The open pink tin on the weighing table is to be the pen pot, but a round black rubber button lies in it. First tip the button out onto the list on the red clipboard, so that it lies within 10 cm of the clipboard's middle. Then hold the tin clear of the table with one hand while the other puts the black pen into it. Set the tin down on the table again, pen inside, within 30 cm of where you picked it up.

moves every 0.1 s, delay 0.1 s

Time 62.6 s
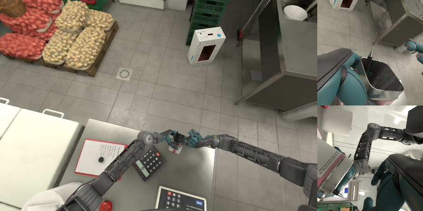C569 R537683275425520563435456438016t517525607i517568608m506544574r490541566e625610223 L524705267574542448468455417068t515494624i521412625m504411625r488412621e425646205 E497569

R550488501500499501500 L494505490511503495500
R551490500 L494506488514503494500
R550491500 L493507488515504493500
R547492500 L492508487515504492500
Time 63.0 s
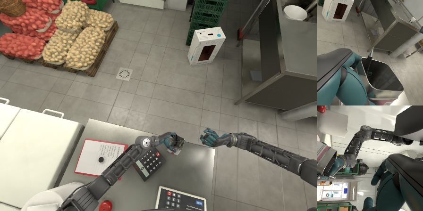C569 R561676275425520563436455438016t517525607i517568608m506544574r490541566e632599220 L522707262576545453460475412068t515494624i521412625m504412625r488412621e421646201 E497569

R540493500 L493509488514503493500
R531494499 L494512488513503494500
R517497500 L496516492510503495500e509502496
R505499501 L497520495507502497500e511502502
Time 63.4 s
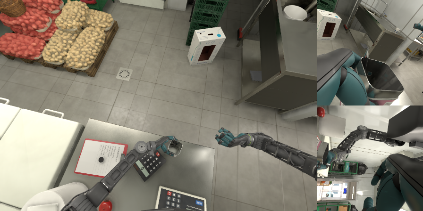C569 R577673275425520563436455438016t517525607i517568608m506544574r490541566e633596219 L519712258578546458455497411068t515494624i521412625m504412625r487412621e423646196 E497569

L498520498504501499500e513502504
L500518498e514502505
L501514499e510501506
L500509500e506501504
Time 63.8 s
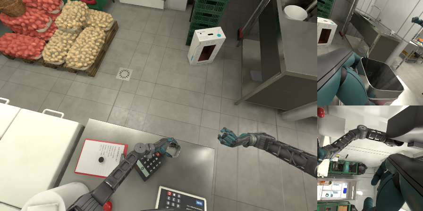C569 R577673275425520563436455438016t517525607i517568608m506544574r490541566e633596219 L518720257579547460453502412068t515494624i521412625m504412625r487412621e428646197 E497569

L499504501500500500500e503501502
Le500501501
hold
hold
